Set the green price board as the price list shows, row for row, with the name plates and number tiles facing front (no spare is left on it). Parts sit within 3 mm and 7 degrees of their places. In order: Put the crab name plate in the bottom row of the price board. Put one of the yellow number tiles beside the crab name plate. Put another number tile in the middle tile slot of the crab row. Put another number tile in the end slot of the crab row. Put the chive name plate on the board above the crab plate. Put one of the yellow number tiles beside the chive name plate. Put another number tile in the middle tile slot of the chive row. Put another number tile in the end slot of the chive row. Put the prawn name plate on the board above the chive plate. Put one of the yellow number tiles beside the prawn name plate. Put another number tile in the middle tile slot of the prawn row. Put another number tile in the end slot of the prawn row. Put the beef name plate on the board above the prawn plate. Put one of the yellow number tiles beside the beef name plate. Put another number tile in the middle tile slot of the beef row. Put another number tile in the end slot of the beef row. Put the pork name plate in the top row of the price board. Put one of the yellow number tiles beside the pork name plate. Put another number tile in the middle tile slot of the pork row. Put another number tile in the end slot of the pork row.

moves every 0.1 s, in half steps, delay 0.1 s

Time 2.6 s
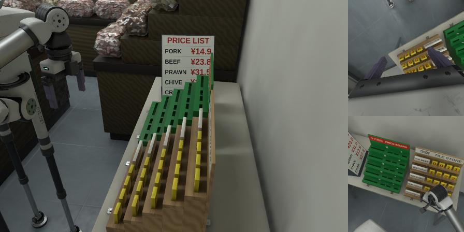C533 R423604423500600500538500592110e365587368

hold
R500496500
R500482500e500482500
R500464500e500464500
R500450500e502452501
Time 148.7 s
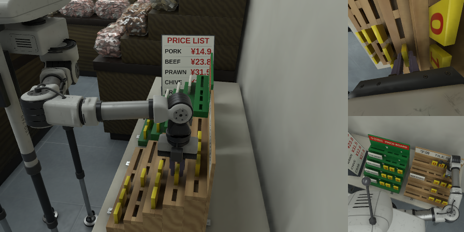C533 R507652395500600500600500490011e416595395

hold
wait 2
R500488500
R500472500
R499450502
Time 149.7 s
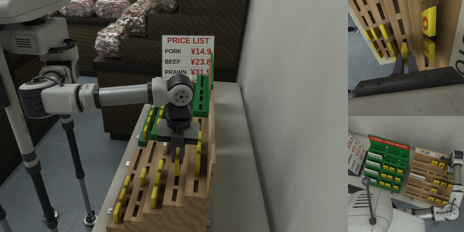C533 R507635394500600500599500490011e417587397

R499462502
R500482500
R500494500
hold
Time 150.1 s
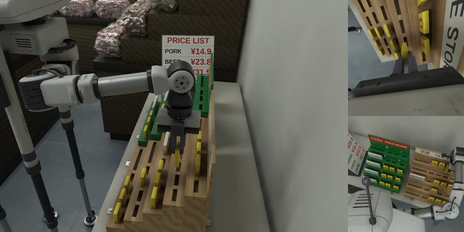C533 R507630395500600500599500490011e417585398

hold
hold
R503498522
R505496548
R509494576
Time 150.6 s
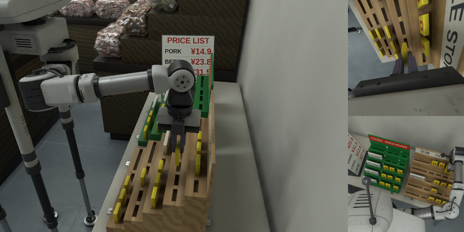C533 R507630397500600500599500490011e417585398

R511494596
R511496608
R513500612
R513502612
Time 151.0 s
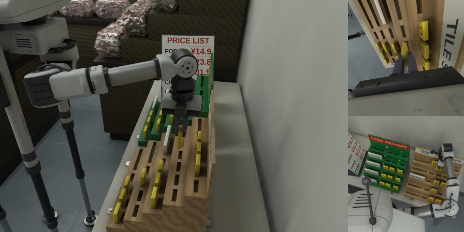C533 R509629417500600499599500490011e420582399

R513502612
R510500613
R511500614
R513502612
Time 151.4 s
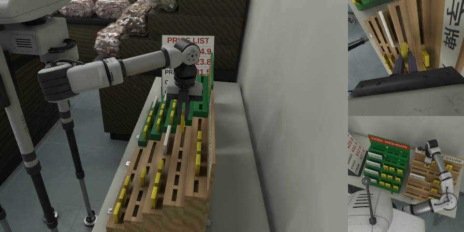C533 R511629443500600499599500490011e430580404

R513502612
R511502611503498500500
R513500612
R513500612
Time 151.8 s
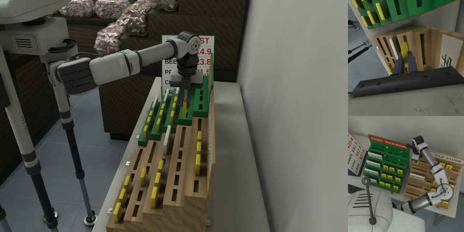C533 R513629463500600500600500491011e439578409

R511500614
R510500613
R511500611
R513500612
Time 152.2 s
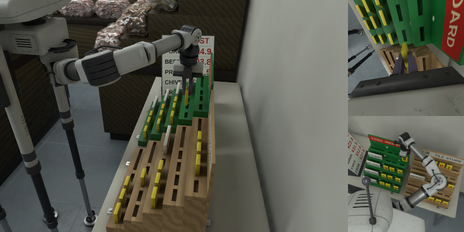C533 R516629488500600500600500491011e455576422

R513502612
R513504612
R511512608
R511530596
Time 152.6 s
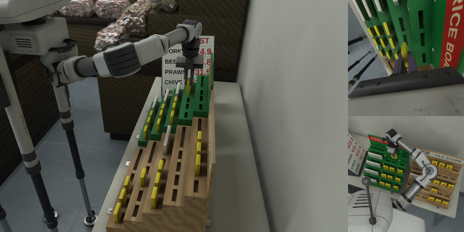C533 R518630509500600500600500491011e464575433

R509548579
R505560545
R503560515
R500548500
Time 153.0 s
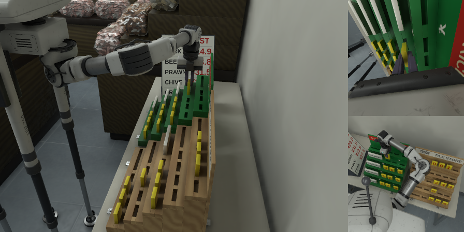C533 R520640522500600499600500491011e473578444

R500532500
R500516500
hold
R500502497
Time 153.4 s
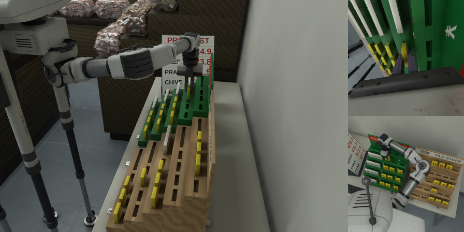C533 R519646522500600500600500491011e474582444

hold
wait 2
R500504500
R500508500
R500516500
